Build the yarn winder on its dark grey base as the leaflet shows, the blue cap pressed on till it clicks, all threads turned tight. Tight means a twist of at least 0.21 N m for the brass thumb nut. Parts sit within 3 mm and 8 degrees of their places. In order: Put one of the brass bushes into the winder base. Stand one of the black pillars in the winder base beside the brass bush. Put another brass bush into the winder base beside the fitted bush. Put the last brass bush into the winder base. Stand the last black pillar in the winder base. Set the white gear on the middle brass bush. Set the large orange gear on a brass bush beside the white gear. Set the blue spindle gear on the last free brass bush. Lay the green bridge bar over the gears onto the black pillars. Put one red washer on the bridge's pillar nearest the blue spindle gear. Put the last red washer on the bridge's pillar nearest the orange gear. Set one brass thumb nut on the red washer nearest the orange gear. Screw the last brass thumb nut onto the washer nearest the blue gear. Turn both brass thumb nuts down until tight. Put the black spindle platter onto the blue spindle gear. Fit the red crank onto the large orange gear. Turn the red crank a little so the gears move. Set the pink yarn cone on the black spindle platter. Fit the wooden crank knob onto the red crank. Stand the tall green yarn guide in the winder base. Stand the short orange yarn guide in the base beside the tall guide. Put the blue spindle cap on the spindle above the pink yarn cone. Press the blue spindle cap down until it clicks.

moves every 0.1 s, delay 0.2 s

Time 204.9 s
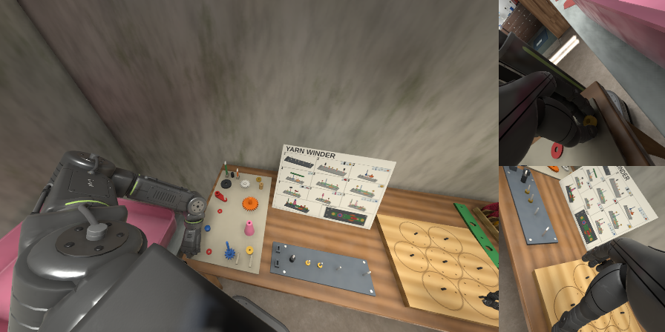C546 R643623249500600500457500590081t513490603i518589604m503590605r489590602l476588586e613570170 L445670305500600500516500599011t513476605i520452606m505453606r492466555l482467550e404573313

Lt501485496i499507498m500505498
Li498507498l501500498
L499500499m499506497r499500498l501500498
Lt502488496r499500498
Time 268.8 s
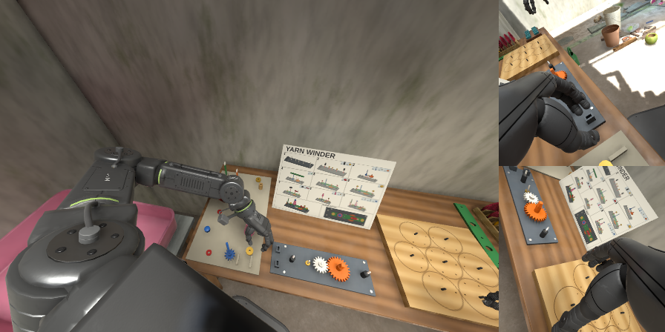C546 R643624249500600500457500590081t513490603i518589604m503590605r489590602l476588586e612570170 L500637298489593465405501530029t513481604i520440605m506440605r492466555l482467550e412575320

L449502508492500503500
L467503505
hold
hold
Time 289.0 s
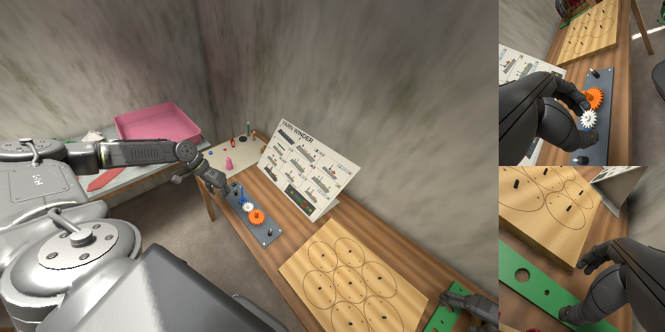C546 R648662256500600500447500585054t513506605i520572606m505573605r492534555l482533550e611594192 L470630339500600500404500527026t512480604i520442605m506441606r491466556l482467550e395559306

hold
hold
R499501499
hold
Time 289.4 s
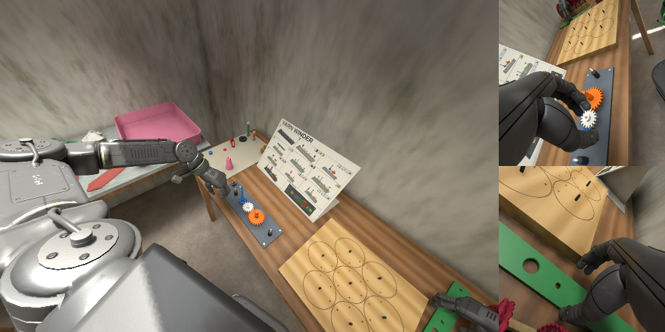C546 R648668255500600500447500585054t513506605i520572606m505573605r492534555l482533550e610597194 L470630339500600500404500527026t512480604i520442605m506441606r491466556l482467550e395559306

hold
R500500499
R500502499
R500505499
R499506500
R499507500
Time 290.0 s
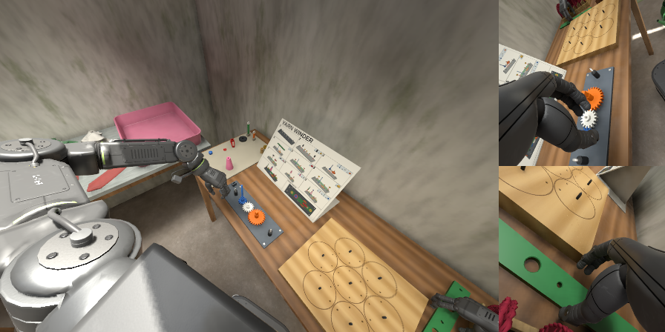C546 R648669255500600500447500585054t513506605i520572606m505573605r492534555l482533550e610597195 L470630339500600500404500527026t512480604i520442605m506441606r491466556l482467550e395559306

R499507500
R499507499
R499507499
R500506499
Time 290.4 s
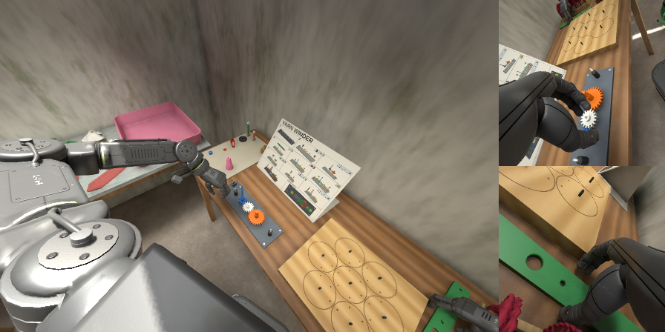C546 R648671256500600500447500585054t513506605i520572606m505573605r492534555l482533550e609598196 L470630339500600500404500527026t512480604i520442605m506441606r491466556l482467550e395559306

R500504499
R499499499
hold
hold
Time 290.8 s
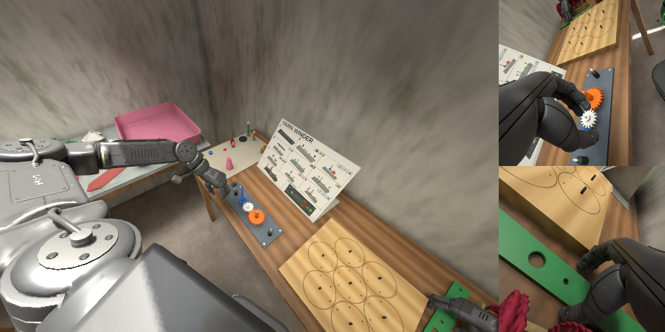C546 R648672256500600500447500585054t513506605i520572606m505573605r492534555l482533550e609599198 L470630339500600500404500527026t512480604i520442605m506441606r491466556l482467550e395559306

hold
hold
hold
Rt500502500i500499500m500498500
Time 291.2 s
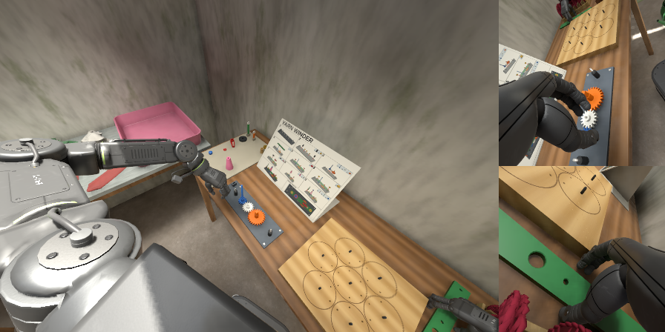C546 R648672255500600500447500585055t513506605i520572606m505573605r492534555l482533550e609599197 L470630339500600500404500527026t512480604i520442605m506441606r491466556l482467550e395559306

Rt500505500i500496500m500495500
hold
Rt500504500i500496500m500495500
Rt500504500i500496500m500495500
Rt500504500i500495500m500495500
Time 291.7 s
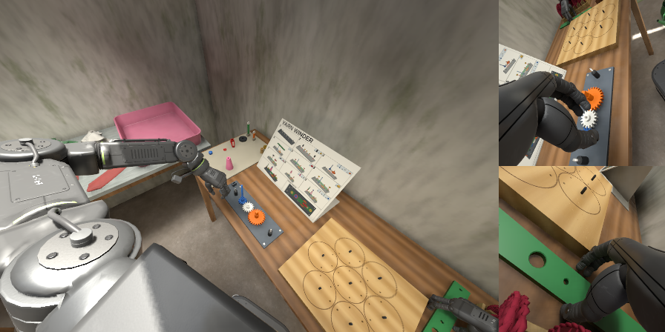C546 R648672255500600500447500585046t513510605i520569606m505568605r492534555l482533550e609599197 L470630339500600500404500527026t512480604i520442605m506441606r491466556l482467550e395559306

Rt500504500i500495500m500495500
Rt500499500i500494500m500499500
R500500499t500501500i500499500m500499500
Rt500511498i500496499m500495498r500500499l500500499
Rt501521496i499492498m500491497r500500497l501500498
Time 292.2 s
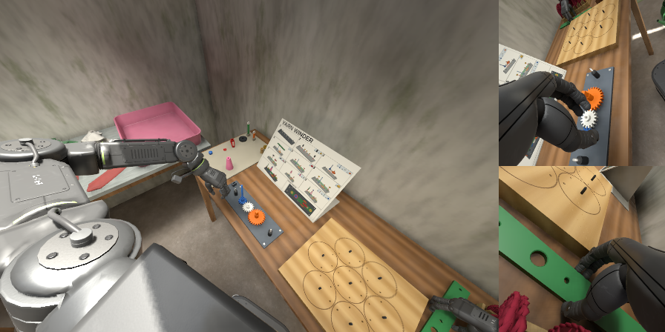C546 R648672255500600500447500585040t513511605i520564606m505564605r492534555l482533550e609599197 L470630339500600500404500527026t512480604i520442605m506441606r491466556l482467550e395559306

Rt502524495i499489498m500489497
Ri499489498l501500498
Rt502523495i499488498m499488497r500500498l501500498
Rr500500498
Rr500500498l500500498
hold
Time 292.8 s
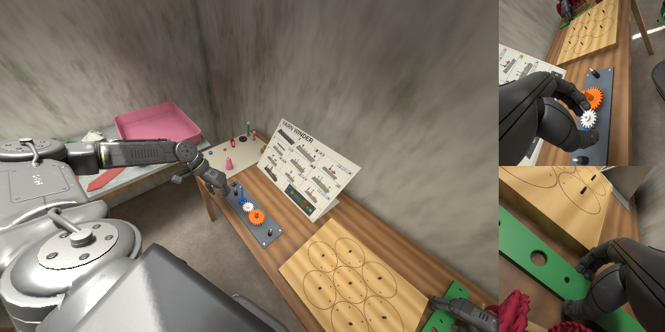C546 R648672255500600500447500585037t513514605i520563605m505563605r492534551l483533546e609599197 L470630339500600500404500527026t512480604i520442605m506441606r491466556l482467550e395559306

Rr500500498l500500498
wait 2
R500494499r500501498l500501499
R500487500
R499476500
R498467501
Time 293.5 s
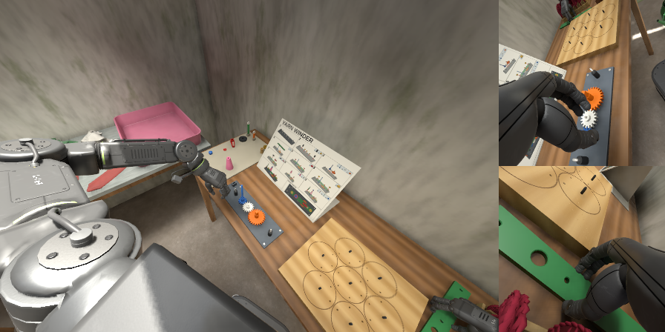C546 R648671255500600500447500585037t513514605i520563605m505563605r492534548l482534544e609598196 L470630339499600500404500527026t512480604i520442605m506441606r491466556l482467550e395559306

R495458503
R492452505
R485452508
R476456511500502501500
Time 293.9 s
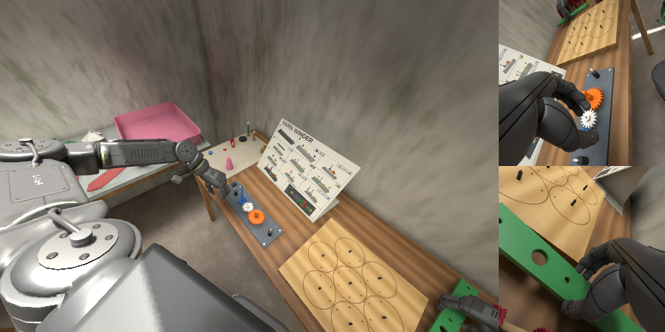C546 R647660256501600500447500585037t513514605i520563605m505563605r492534548l482534544e611593190 L470630339500600500404500527026t512480604i520442605m506441606r491466556l482467550e395559306

R465464515500507500500
R455471519500513500500e503475474
R445477523501517501500e502475476
R438482525501518501500
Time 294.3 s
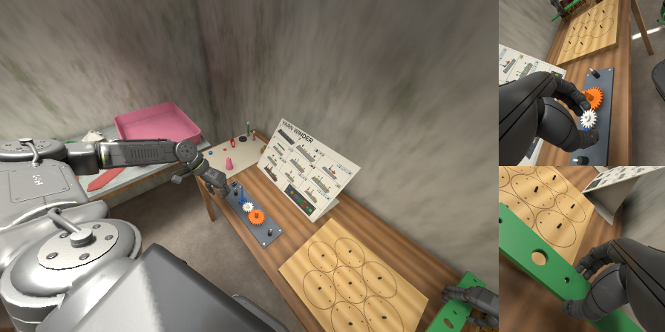C546 R639648261501600499452501588037t513514605i520563605m505563605r492534548l482534544e612586182 L470630339499600500404500527026t512480604i520442605m506441606r491466556l482467550e395559306

R435484526501517501500
R434485526501517501500
R434485526502517501500
R433486527502517501500
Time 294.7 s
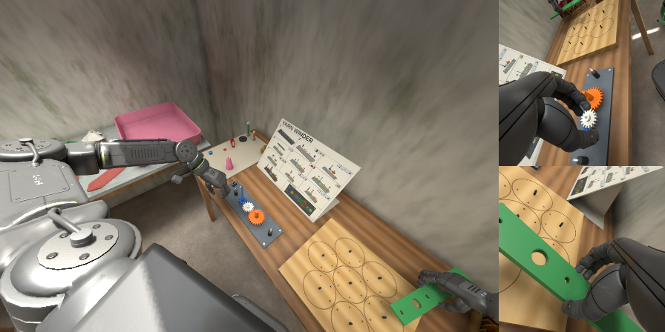C546 R620643269501600498469502595037t513514605i520563605m505563605r492534548l482534544e614580178 L470630339500600500404500527026t512480604i520442605m506441606r491466556l482467550e395559306

R434485527502517501500t501524494r500501499l500501499
R435485527501517501500
R436484527501517501500
R436484527501517500500
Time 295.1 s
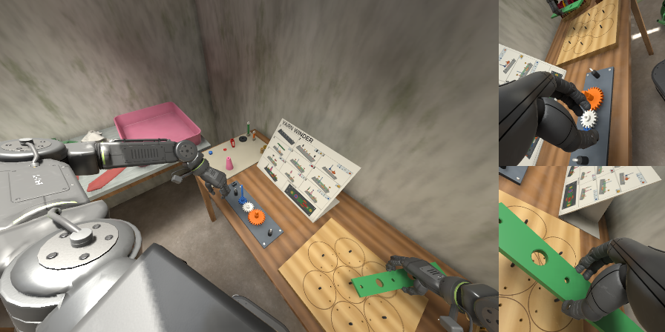C546 R599639277500600499487501599037t513514605i520563605m505563605r492535547l482535543e611588181 L470630339499600500404500527026t512480604i520442605m506441606r491466556l482467550e395559306

R436484527501517500500
R436484526501517500500e476545551
R441485524501516501500e489526555
R448487521501513501500e514493561
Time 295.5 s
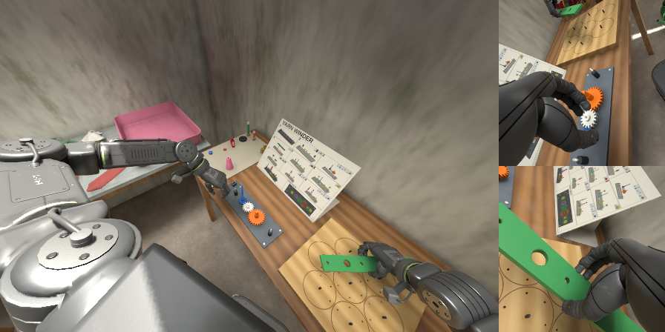C546 R580635285500600499505501600037t513514605i520563605m505563605r492535547l482535543e603605193 L470630339499600500404500527026t512480604i520442605m506441606r491466556l482467550e395559306

R465491514501509500500e524478549
Re521477531
hold
R500499498500501501500
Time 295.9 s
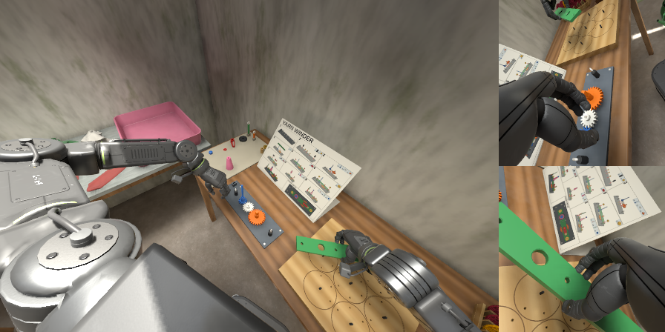C546 R566631291501600500517500599037t513514605i520563605m505563605r492535547l482535543e608602208 L471630339500600500404500527026t512480604i520442605m506441606r491466556l482467550e395559306

R500499498
hold
hold
B500502498
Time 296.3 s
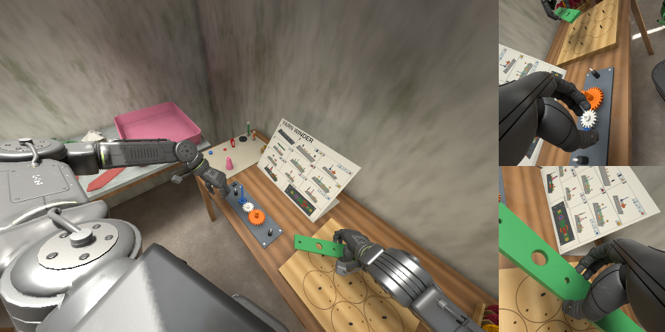C546 R566631291500600500517500598037t513514605i520563605m505563605r492535547l482535543e609601209 L470630339500600500404500527026t512480604i520442605m506441606r491466556l482467550e395559306

B500507495
B501514491
B501521487
B501528482
B502534478
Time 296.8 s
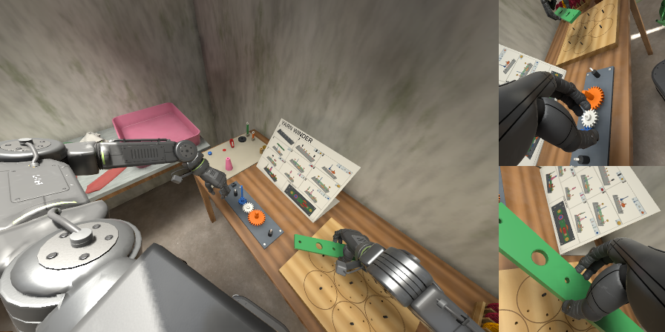C546 R566631291499600500517500598037t513514605i520563605m505563605r492535547l482535543e606601210 L470630340499600500404499527026t512480604i520442605m506441606r491466556l482467550e393559308

B502540474
B503545471
B503550468
R499499500500500499500 B504554465
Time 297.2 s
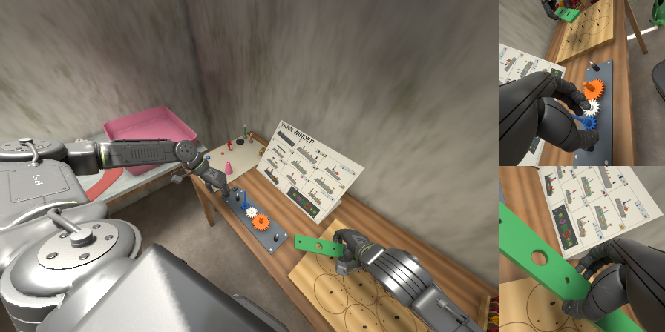C546 R566631291500600500517500598037t513514605i520563605m505563605r492535547l482535543e606601209 L470630339499600500404500527026t512480604i520442605m506441606r491466556l482467550e394559309

B504558462
B504562459
B505565457
B505568456
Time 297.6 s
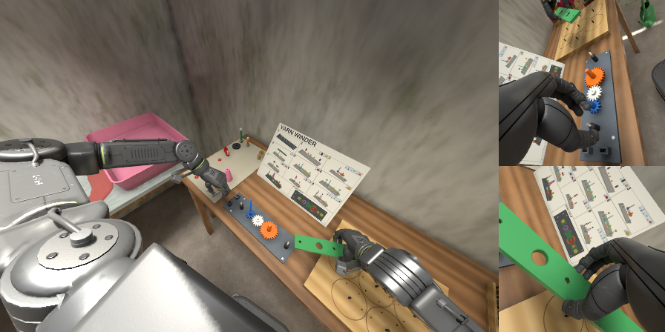C546 R566631291500600500517500598037t513514605i520563605m505563605r492535547l482535543e605601210 L470630340499600500404500527026t512480604i520442605m506441606r491466556l482467550e393559310

B505570455
B505571454
B506571453
B506571453
